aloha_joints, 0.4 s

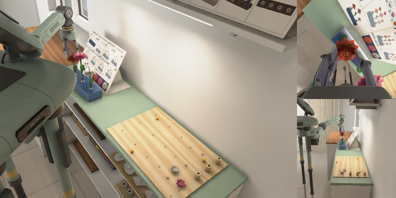R joints -52 108 78 54 77 109 153, 801 228 207, -1 -8 -100, 33 -94 8, 50. Torso joints 612. Base. Camera -362 -563 878, 78 19 -59, 29 -95 7
[-0.908, 1.882, 1.370, 0.950, 1.336, 1.908, 2.676, 0.42, 0.612, 0.000, 0.000, 0.000]

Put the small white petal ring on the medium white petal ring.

[-0.900, 1.895, 1.366, 0.933, 1.332, 1.921, 2.681, 0.42, 0.613, 0.000, 0.000, 0.000]
